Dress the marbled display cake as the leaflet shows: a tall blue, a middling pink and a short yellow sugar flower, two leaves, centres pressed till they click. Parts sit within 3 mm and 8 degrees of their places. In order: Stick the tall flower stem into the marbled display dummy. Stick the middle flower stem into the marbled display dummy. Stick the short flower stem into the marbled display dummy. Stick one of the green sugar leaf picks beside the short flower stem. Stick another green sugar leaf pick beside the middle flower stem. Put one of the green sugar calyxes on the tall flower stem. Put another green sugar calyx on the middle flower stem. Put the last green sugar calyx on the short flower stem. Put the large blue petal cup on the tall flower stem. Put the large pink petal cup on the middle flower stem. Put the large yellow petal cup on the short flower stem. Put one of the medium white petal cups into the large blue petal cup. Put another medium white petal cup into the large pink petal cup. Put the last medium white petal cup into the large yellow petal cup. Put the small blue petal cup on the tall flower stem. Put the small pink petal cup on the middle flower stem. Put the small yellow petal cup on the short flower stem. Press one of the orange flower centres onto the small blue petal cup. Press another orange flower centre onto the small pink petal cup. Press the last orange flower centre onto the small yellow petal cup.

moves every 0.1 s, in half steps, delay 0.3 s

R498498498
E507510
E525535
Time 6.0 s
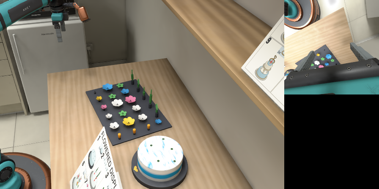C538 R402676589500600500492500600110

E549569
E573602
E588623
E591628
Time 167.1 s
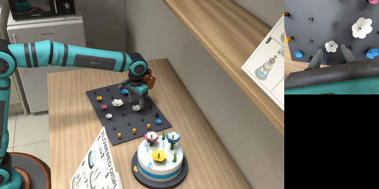C538 R496738530500600499426501567057

hold
R499496496
hold
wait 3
R497508500500500500497
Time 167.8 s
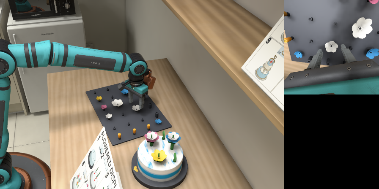C538 R496738529500600500426500567057

R497518500500498500500
R497526500500498500497
R499526499
R499520499
R499516499
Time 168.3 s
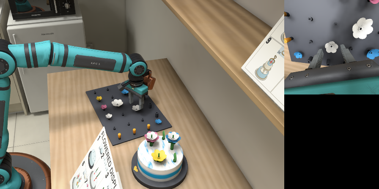C538 R496739529500600500425500567054

hold
hold
R499498499501500499497
hold
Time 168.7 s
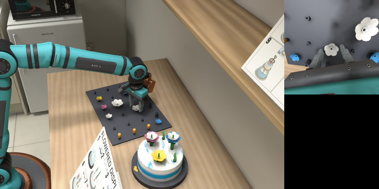C538 R496743529500600500425500566051

R499498499500500500497
R499498499500500500500
R499498499500500500497
hold
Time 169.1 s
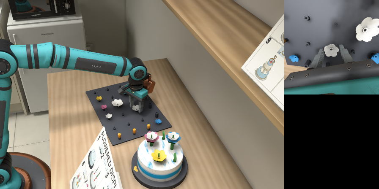C538 R496744529500600500425500566048

R499496499500500500497
hold
hold
hold
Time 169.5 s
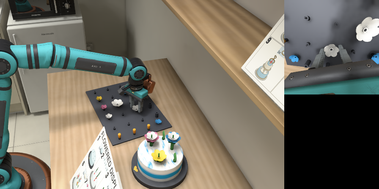C538 R496744529500600500425500566043

hold
R497470497
R499442493
R503414470
R512408444
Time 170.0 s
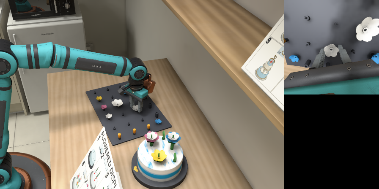C538 R496744529500600500425500566041

R520414413500498500500
R524426394500496500500
R526438381
R527444376500496500500
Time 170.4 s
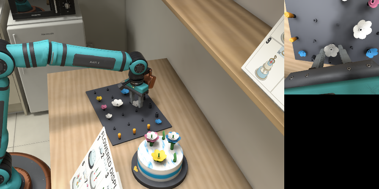C538 R497733526500600500425500566041

R527446374500496500500
R527446375500496500500
R527448376500496500500
R529452375
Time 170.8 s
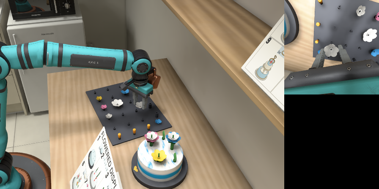C538 R502722507500600500424500565041

R528456374497496500500
R529462371497496500500
R529468369
R530476370500496500500
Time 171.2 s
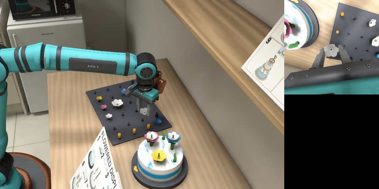C538 R507713486500600501422499563041

R529486368500496500500
R530492368
R529500370499496498500
R527508377
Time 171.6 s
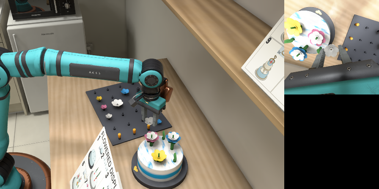C538 R512708465500600501421500561041

R521520402
R515526432
R507520465
R501510484
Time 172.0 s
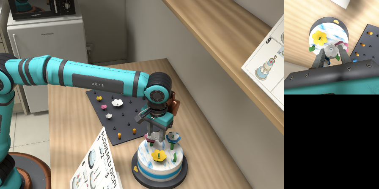C538 R517708443500600501420500559041

hold
R498498501
hold
hold
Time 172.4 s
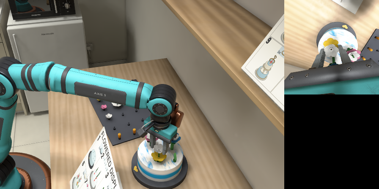C538 R519712434500600501419500559041

hold
hold
R498498507
hold
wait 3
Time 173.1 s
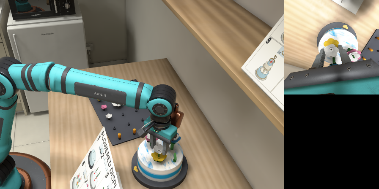C538 R519712433500600500419500559041

R498502501
R500508500
R499518498
R498526501
R498528501
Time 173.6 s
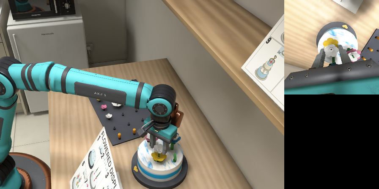C538 R519712434500600500419500559041

R497524502
R498514501
R497504502500500500508
hold
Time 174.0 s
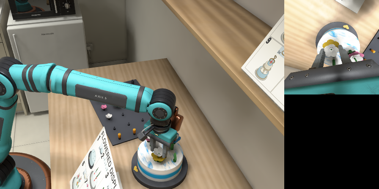C538 R520717434500600500419500559041

R498498501
hold
hold
hold
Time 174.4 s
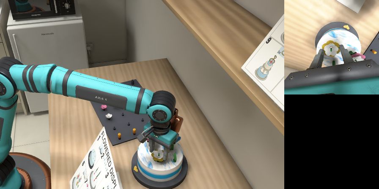C538 R519718434500600501419500559049

R497470502
R498446507500500500497
R498426524
R500428547500498500500
R503444582
R503464609498496501500
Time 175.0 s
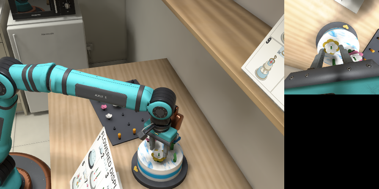C538 R519713434500600501419500559046

R504488628500494500500
R504506633500494500500
R502524631500494500500
R504536629500494500500
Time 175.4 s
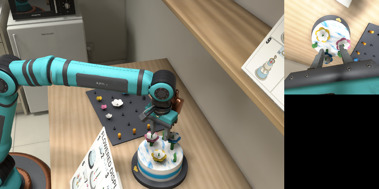C538 R520705448500600500419500558046

R502548624
R503556620502494499500
R503562618
R504566617502494499500
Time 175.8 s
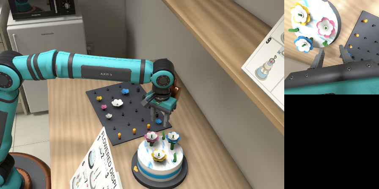C538 R521709469500600500416500555046

R503570614502494499500
R505574610500494500500
R502580599
R503584587500496500500
